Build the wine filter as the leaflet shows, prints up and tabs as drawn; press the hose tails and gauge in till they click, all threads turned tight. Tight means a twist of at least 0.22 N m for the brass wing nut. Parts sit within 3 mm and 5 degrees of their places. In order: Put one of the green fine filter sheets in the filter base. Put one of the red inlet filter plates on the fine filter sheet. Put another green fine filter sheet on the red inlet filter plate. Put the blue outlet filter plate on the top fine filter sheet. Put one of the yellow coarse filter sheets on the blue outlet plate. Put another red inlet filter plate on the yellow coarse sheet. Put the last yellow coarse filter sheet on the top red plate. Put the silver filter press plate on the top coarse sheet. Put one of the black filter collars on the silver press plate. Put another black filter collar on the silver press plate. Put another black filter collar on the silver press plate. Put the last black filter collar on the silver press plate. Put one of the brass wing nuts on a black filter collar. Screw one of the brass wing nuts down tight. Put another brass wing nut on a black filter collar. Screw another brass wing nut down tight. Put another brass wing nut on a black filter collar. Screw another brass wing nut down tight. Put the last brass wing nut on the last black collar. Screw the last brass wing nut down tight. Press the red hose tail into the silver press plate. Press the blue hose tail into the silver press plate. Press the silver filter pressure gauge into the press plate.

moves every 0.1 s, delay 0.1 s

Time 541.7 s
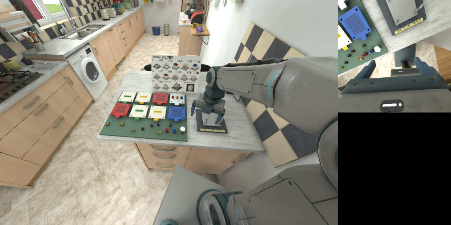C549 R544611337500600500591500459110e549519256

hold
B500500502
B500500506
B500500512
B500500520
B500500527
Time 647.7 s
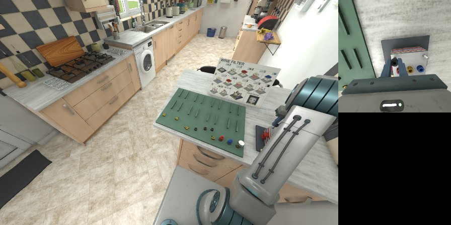C549 R658639346500600500590500456018e591546301

R500505500
R500505500
R500506500
R500507500
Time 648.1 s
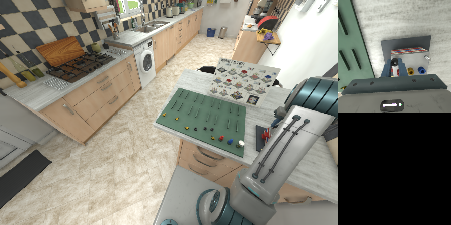C549 R658641346500600500590500456018e591547302

R500506500
R500506499
R500504499
R500503500
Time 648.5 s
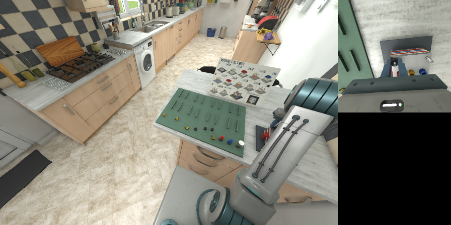C549 R658644346500600500590500456018e592548302

hold
hold
R500500500500500500512
hold
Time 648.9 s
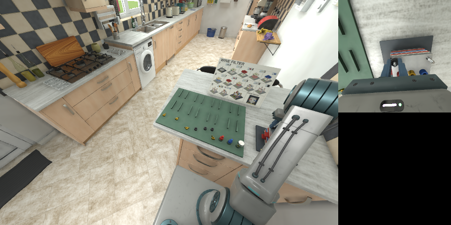C549 R658644346500600500590500456021e592548303

hold
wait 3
R500488500
R499478500
R493472500
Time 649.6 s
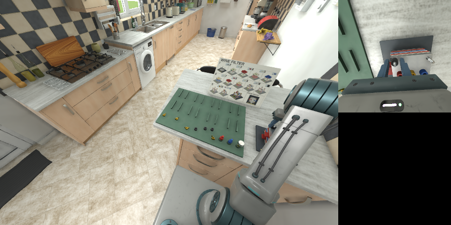C549 R658642346500600500590500456030e591546301

R485477501
R470485503
R456494505500500500503
R446503505
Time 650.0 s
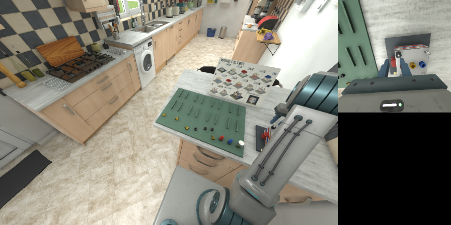C549 R650634347500600501590500456031e583540298

R443508505
R443512504e469486496
R443512505
R442512505
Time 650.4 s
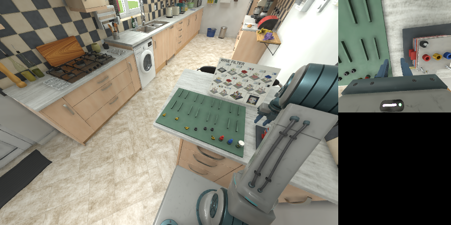C549 R628637348501600501590500456033e570534296

R443512505
R443512505
R443512505
R443512505
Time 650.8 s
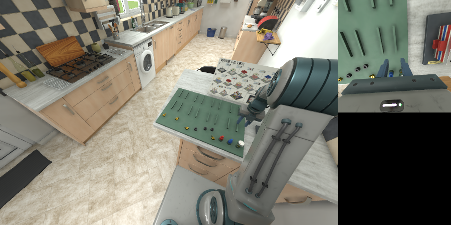C549 R604642350501600501590500456033e561531294

R444512505
R445512505499501501500
R448511505
R458509503
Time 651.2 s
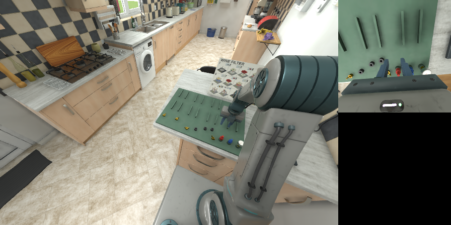C549 R582647352500600500589500455033e553530294

R470506502
R485503501
hold
hold
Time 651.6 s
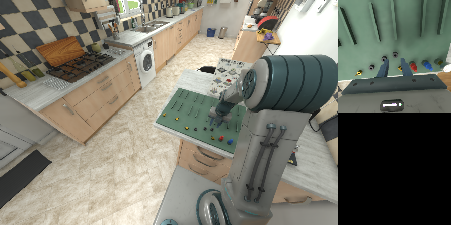C549 R572650353500600500589500455033e550530294

hold
hold
R501509500
R503518500
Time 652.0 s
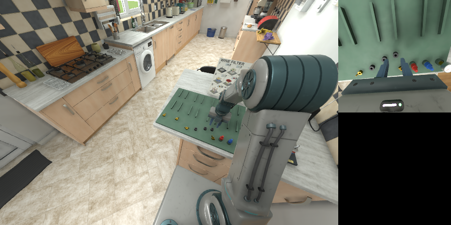C549 R572650353500600500589500455033e550530295

R503526499
R502527499
R501522499
R501516500
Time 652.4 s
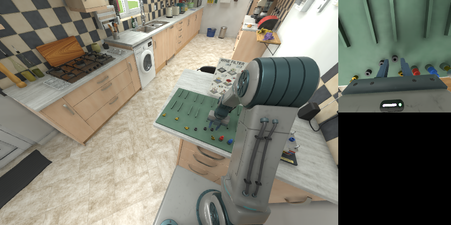C549 R572660353500600499589500455033e552534301

hold
R500503499
R500500500
R500500500500499500474
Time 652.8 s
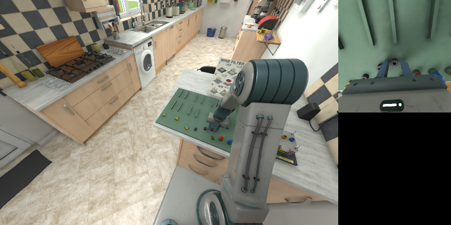C549 R573663353500600500589500455033e552535303

hold
hold
hold
hold
hold
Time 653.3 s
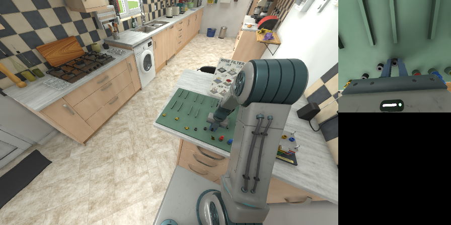C549 R573663353500600500590500456018e552535303

R500490500
R502480499
R510474497
R520476494
R534479491
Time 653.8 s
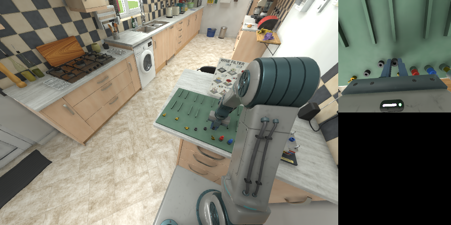C549 R575655352500600500590500456018e553532297

R545483487500501500500
R552487485e517498493
R554489485
R554490486
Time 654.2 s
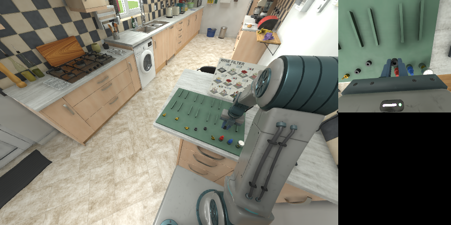C549 R593649347500600500589500455018e559530293

R554490487
R554490488
R554490490
R554491491
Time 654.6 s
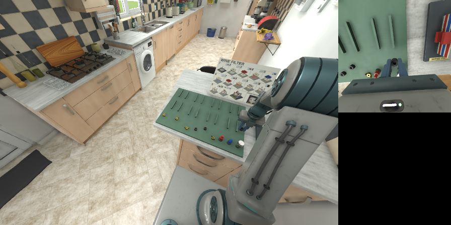C549 R615644342500600500589500455018e569532293

R555490492
R555491494
R555490495
R555491496
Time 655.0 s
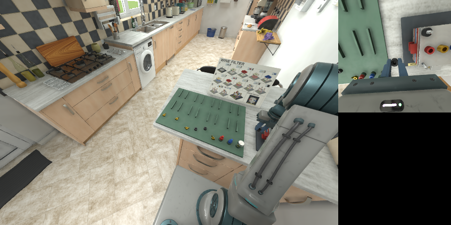C549 R637641340500600500589500455018e579536295

R556491497
R556491499
R555491500
R553491500
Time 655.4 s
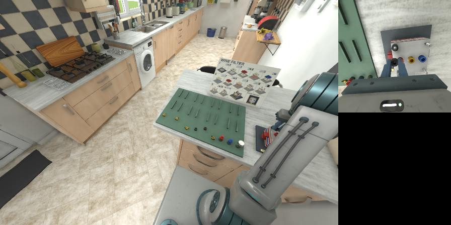C549 R659637339499600500589500455018e592544297

R549492499e531527507
R540494499
R528496500500499500500
R515497500
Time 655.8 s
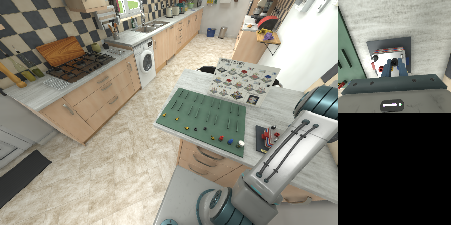C549 R677634338499600500589500455018e603554299

hold
hold
hold
hold
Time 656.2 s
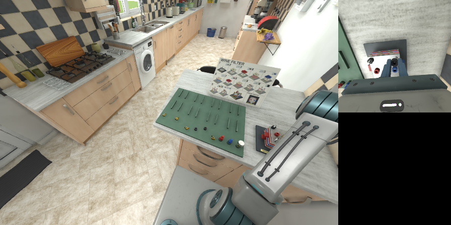C549 R680633338499600500590500456018e604555299

hold
R500501498
R500503496
R500504495
R500504495
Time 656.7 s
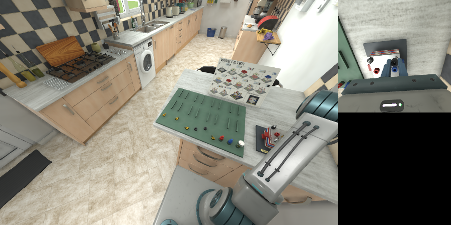C549 R680634337499600500590500456018e604554299

R500504496
R500504496
R500505498
R500506499
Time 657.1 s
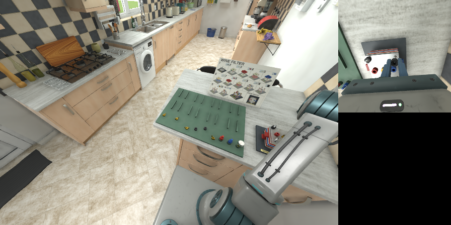C549 R680635336499600500590500456018e604554298

R500507500
R500506500
R499506500
R499506500
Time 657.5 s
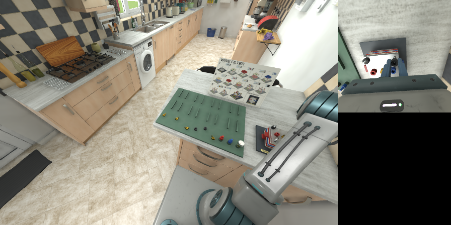C549 R680638336499600500590500456018e604555299

R500506500
R500506500
R500506500
R500506500
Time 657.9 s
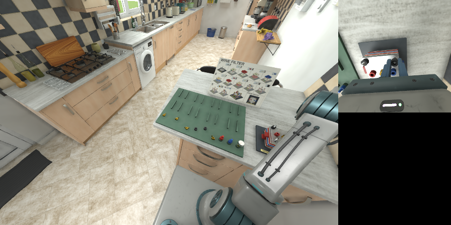C549 R680641336499600500590500456018e605555299

R500506500
R500506500
R500506500
R500505500
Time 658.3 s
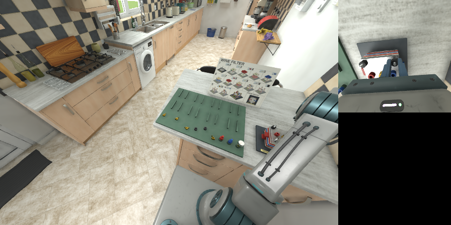C549 R680643336499600500590500456018e605556300

R500504500
hold
hold
hold
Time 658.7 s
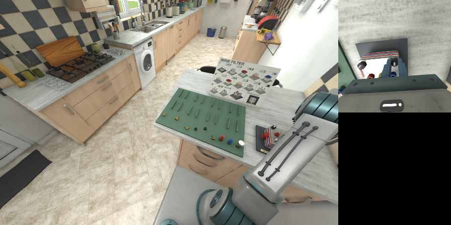C549 R680644336499600500590500456018e605557300

R500499500500500499512
hold
hold
hold
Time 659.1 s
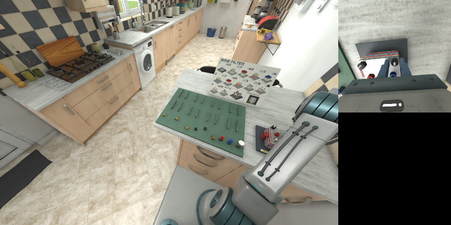C549 R680644336500600500590500456030e605556300

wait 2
R500489500
R499479500
R494472500
R485475502
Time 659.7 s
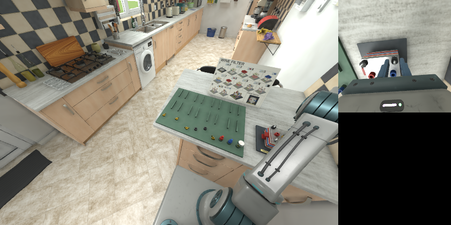C549 R679639336500600500590500456030e603553299

R470483505
R457491507500500501503
R447499509
R445505509
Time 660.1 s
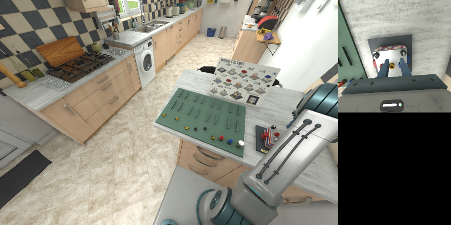C549 R666633338500600500590500456033e593544297

R443508510
R444509509
R444508509e467484498
R444509509500501500500
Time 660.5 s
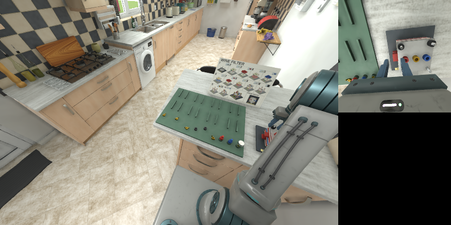C549 R644636341500600500590500456033e579536295

R443508510
R444509509
R444508509
R444509509
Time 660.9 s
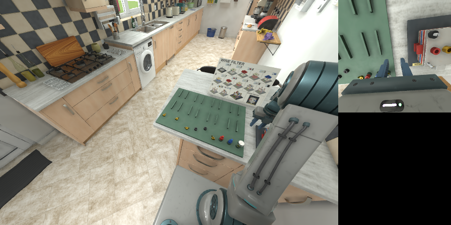C549 R621640345500600500589500455033e568532294

R444509509
R444508509
R444508510
R443508510
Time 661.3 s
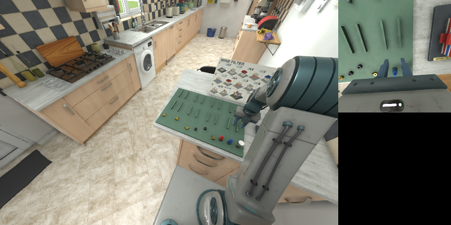C549 R598643349500600500589500455033e559530292

R443509509
R444509509
R446509509
R450508509
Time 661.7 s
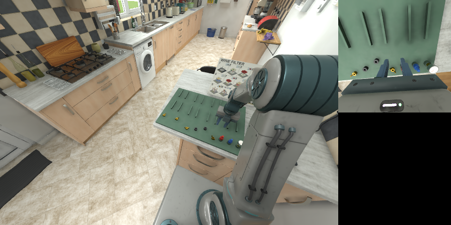C549 R576647353500600500589500455033e551529292

R460506507
R471504505
R485502502
hold
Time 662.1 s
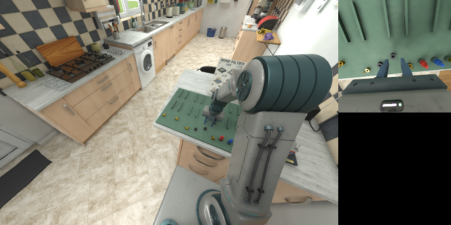C549 R561649355500600500589500455033e546530294

R500500500
hold
hold
R501509500
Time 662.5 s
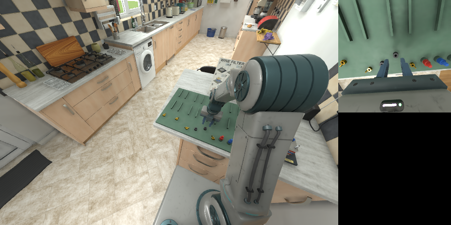C549 R560649355500600500589500455033e546530293

R503519499
R503526499
R502527499
R501522499
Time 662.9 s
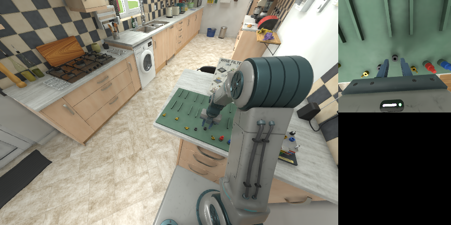C549 R561658355500600500589500455033e547533299

R501516499
R501508500
hold
hold
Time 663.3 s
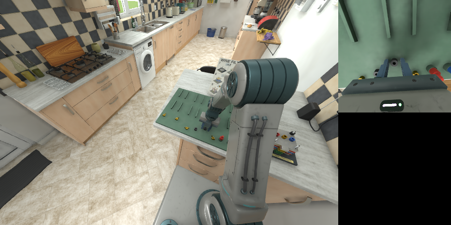C549 R561663355500600500589500455033e547535302

R500499500500500500474
hold
R500500500
hold
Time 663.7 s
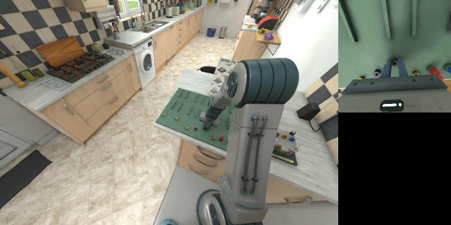C549 R561663355500600500589500455017e547535302

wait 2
R500489500
R502479499
R511472497
R523474492e505489482
